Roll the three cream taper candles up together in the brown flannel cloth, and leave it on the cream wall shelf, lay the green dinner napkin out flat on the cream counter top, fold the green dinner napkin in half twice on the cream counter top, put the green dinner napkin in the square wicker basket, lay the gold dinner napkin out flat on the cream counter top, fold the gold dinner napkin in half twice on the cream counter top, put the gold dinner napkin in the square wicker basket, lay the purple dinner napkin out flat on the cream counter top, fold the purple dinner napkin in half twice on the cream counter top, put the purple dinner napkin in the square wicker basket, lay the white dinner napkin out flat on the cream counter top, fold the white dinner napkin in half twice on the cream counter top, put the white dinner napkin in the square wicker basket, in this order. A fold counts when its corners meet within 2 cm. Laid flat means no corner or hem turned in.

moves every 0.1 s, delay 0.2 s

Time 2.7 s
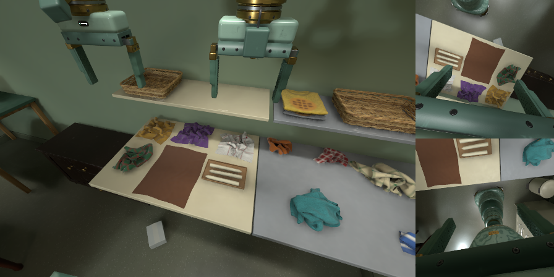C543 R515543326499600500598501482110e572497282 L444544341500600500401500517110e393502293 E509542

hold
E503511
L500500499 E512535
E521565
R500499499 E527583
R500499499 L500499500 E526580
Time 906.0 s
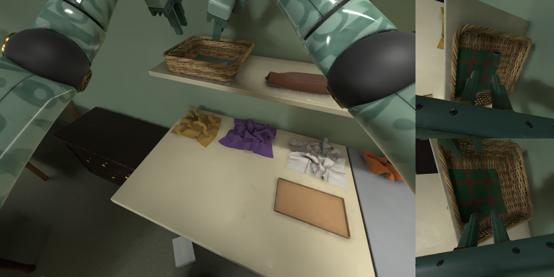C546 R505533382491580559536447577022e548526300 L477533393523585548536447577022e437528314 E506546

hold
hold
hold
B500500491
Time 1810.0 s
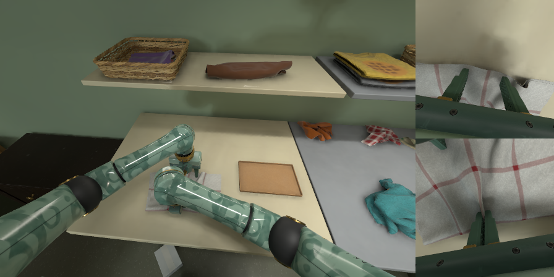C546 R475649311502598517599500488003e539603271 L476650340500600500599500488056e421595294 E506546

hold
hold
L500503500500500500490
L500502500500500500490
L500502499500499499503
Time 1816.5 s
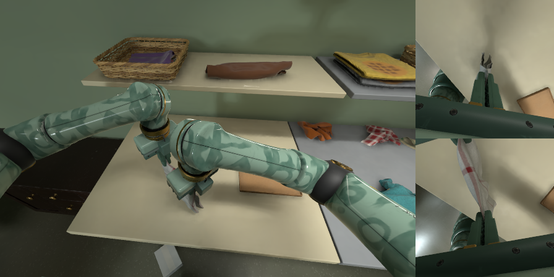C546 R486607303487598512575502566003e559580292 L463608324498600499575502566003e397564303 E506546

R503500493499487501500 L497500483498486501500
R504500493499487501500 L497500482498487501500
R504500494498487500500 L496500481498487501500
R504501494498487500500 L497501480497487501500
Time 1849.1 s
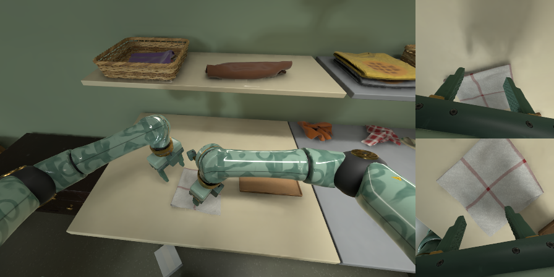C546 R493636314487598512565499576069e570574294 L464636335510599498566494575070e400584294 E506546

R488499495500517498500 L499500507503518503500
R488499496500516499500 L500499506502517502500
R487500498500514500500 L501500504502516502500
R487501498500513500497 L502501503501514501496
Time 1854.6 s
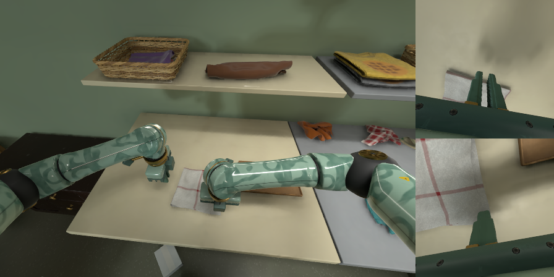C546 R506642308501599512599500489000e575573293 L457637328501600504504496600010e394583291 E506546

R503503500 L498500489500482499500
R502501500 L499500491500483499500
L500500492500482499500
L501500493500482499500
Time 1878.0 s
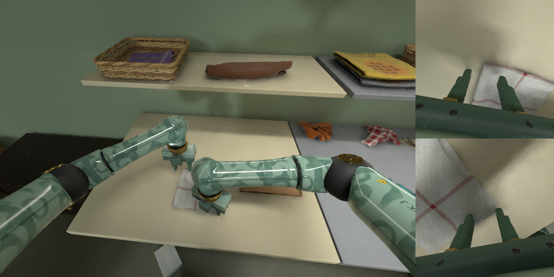C546 R501646305507600500585495447039e567577293 L471643343500600500599500489047e414588298 E506546

hold
R500499500
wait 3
R501500499
R501501499499500500500
R501502498498500499500
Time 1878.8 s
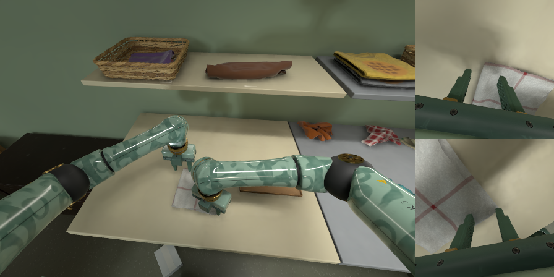C546 R501645305507600500585495447039e567576293 L471643343500600500599500488047e414588298 E506546

R501503498498500499500
R501503499499500499500
R501503499499500499500 L500499500
R501503499
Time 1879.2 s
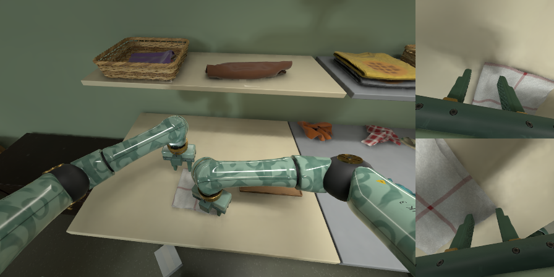C546 R502646305507600498585493448039e567577293 L471643343500600500599500489047e414588298 E506546

R500503499
R500503499
R500502499
hold
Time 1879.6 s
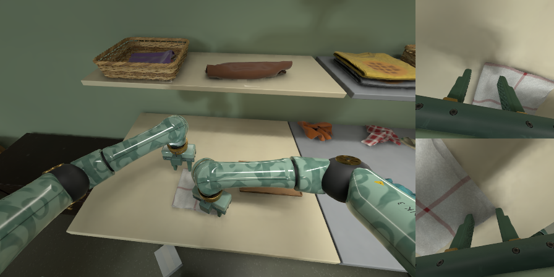C546 R502648305508600497585491448039e566577293 L471643343500600500599500489047e414588298 E506546

R500501500500500500495
hold
R499501500500500499496
R499501501
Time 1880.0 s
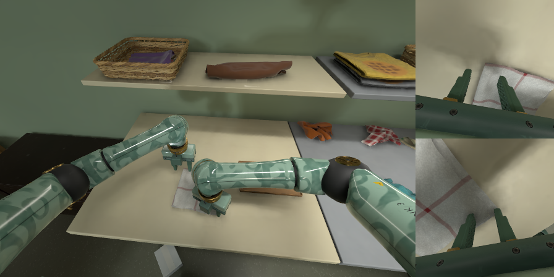C546 R502648305508600497585492448034e566578293 L471643343500600500599500489047e414588298 E506546

R498501501500500500496
R497501501
R497501501500500500494
R498501501
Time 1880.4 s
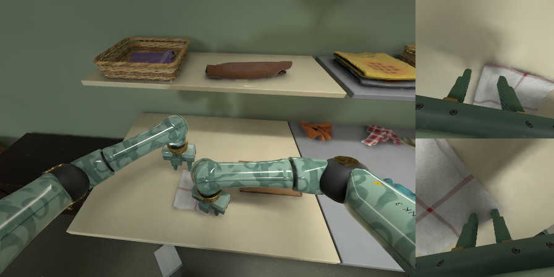C546 R501648305508600497585492447026e565578293 L471643343500600500599500488047e414588298 E506546

R499501501
hold
hold
hold
R500501500500500499497
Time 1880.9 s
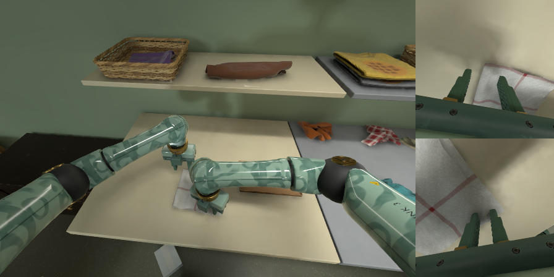C546 R500648306508600497585492448020e564578293 L471643343500600500599500488047e414588298 E506546

hold
R500501500500500500500
R500500500
R500500500500500500497
R499500501
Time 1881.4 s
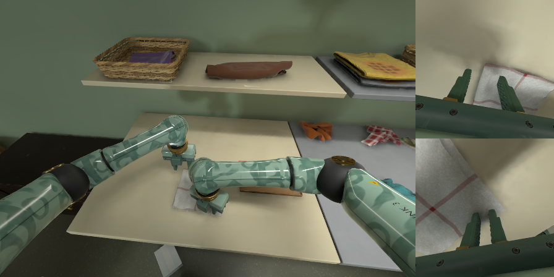C546 R500648306508600497585491448016e564578293 L471643343500600500599500489047e415588298 E506546

R498500501500500500497
R498500501500500500493
R499499500500500500497
R499498500500500500507
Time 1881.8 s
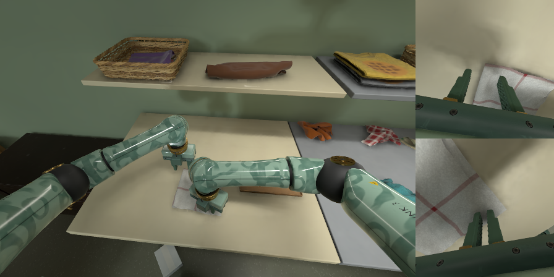C546 R500648306508600497585491448010e564578293 L471643343500600500599500489047e414588298 E506546

R498498501500500500503
hold
R498499501500500500495
hold
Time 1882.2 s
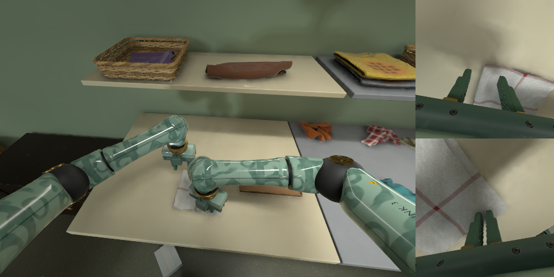C546 R499648307508600497585491448006e563578293 L471643343500600500599500489047e414588298 E506546

R499498500
R499497500
R499496500
R500496499
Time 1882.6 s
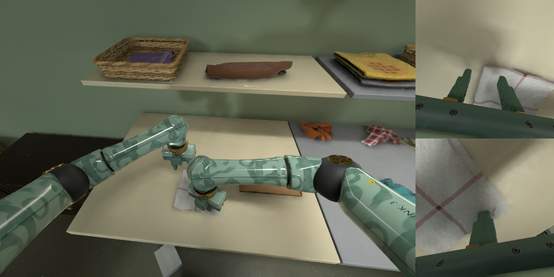C546 R498648307508600497585491448000e562577293 L471643343500600500599500489047e414588298 E506546

R500497499
hold
hold
R500497500
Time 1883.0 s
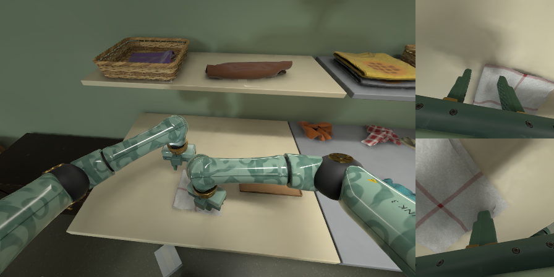C546 R498646307508600497585491448000e562577294 L471643343500600500599500489047e414588298 E506546

R500495500
R501494500
R501494500500500500509
R501496499500502500500
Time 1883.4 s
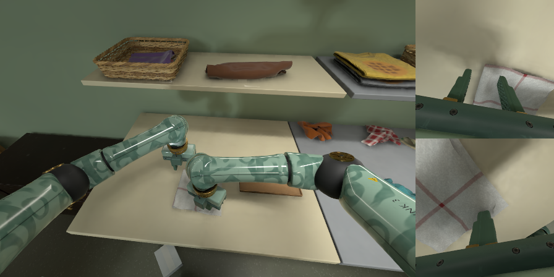C546 R498645307508600497585491448000e562576294 L471643343500600500599500489047e414588298 E506546

R501498498500504500516
R503499498500505500500
R504500497500506500508
R505500497500507501500
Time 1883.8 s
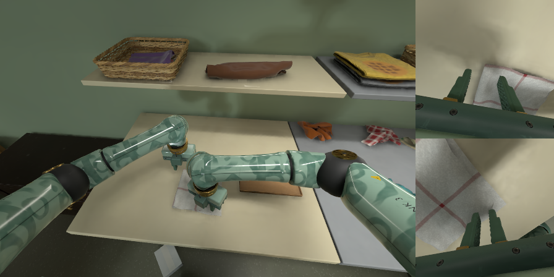C546 R499644307508600496583492444016e563575295 L471643343500600500599500489047e414588298 E506546

R505499497500507501508
R505499497500507501500
R505500497500507501508
R504500497500506500500
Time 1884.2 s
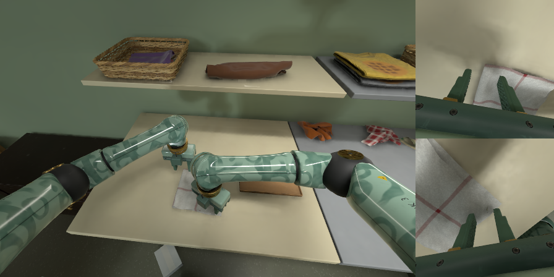C546 R501643306506600496577492436032e566574294 L471643343500600500599500489047e414588298 E506546

R502500498500505500500
hold
hold
R500501501501502502495
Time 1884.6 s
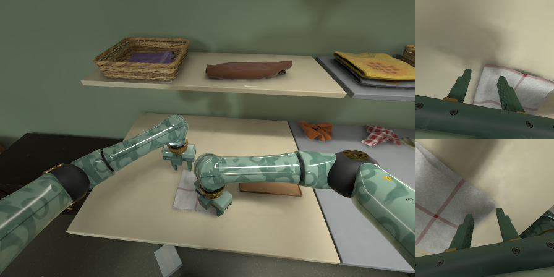C546 R502644305505600495571493430040e568574294 L471643343500600500599500489047e414588298 E506546

R500502502502504503490
R500503502503505503500
R500503502504504503500
R499504501
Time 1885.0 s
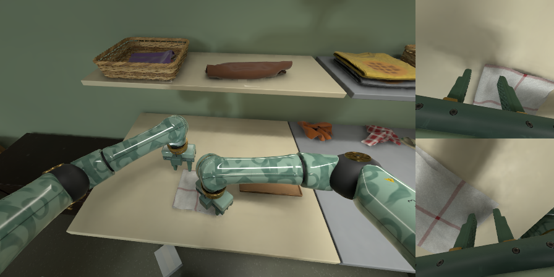C546 R502644305502600497568496427030e569575293 L471643343500600500599500489047e414588298 E506546

R499505500501501501497
R500506500
R500506500
R500505500
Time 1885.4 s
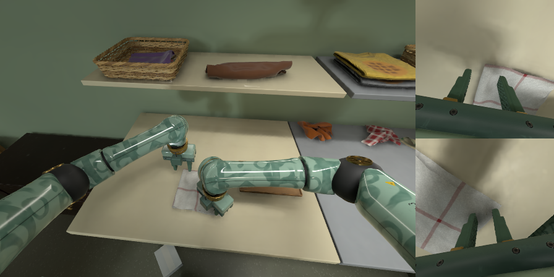C546 R502646306500600500566500425027e571577292 L471643343500600500599500489047e414588298 E506546

R500503499
hold
hold
R500500500500500500494
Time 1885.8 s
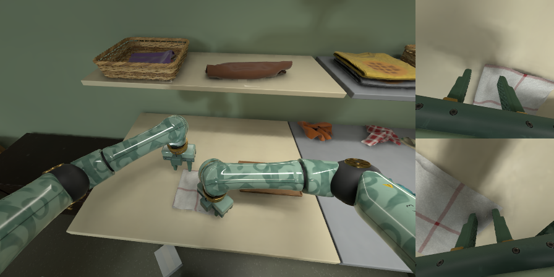C546 R502648306500600500566500425027e571578292 L471643343500600500599500489047e414588298 E506546

hold
hold
hold
R500500499500500500494
hold
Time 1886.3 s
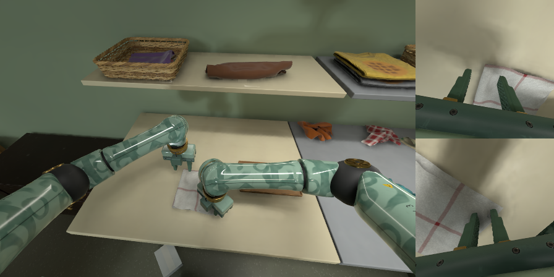C546 R502649306500600500566500425021e571578291 L471643343500600500599500489047e414588298 E506546

R500500499500500500497
hold
hold
hold
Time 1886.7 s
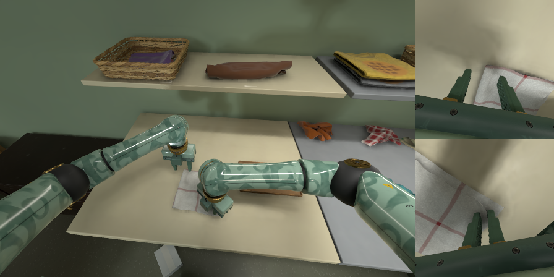C546 R502649306500600500566500425012e571578291 L471643343500600500599500489047e414588298 E506546

R501499500500500500497
R501499499500500500490
R501500498500500500497
R501500498500500500505
R501500498
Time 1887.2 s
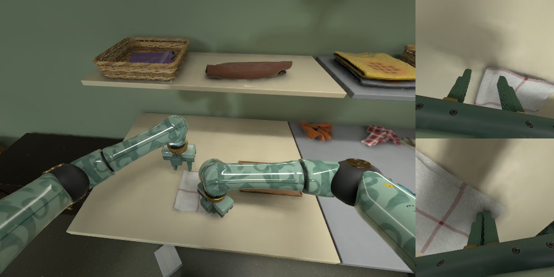C546 R502648306500600500566500425002e571578291 L471643343500600500599500488047e414588298 E506546

R501500499500500500497
hold
hold
hold
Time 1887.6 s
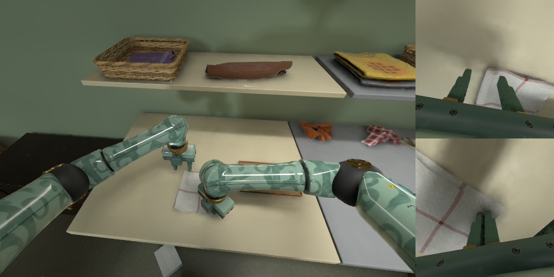C546 R502649305500600500566500425002e571578291 L471643343500600500599500489047e414588298 E506546

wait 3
R501498499
R501497499
R500497500
R500497500
hold
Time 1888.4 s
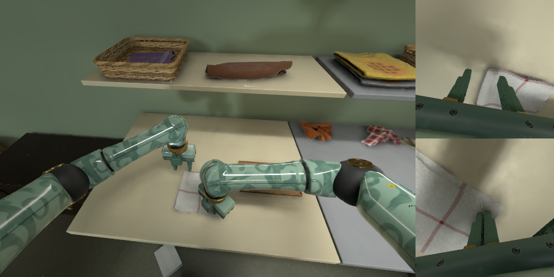C546 R503648305500600500566500425002e572578291 L471643343500600500599500489047e414588298 E506546

hold
hold
L501502498
L503504496500500500497
L504506494
